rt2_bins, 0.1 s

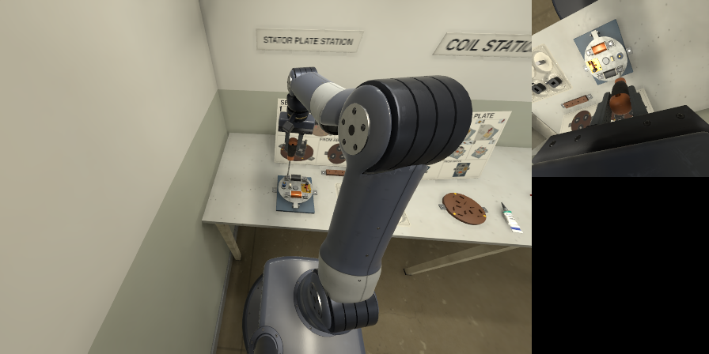R 509 111 1084, -1 0 -100, 5 100 0, 31. Base. Head 6 53. Camera 15 161 1531, 60 6 -80, 10 -100 0

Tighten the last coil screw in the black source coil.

0 128 128 127 128 128 128 255 128 128 128 128 128
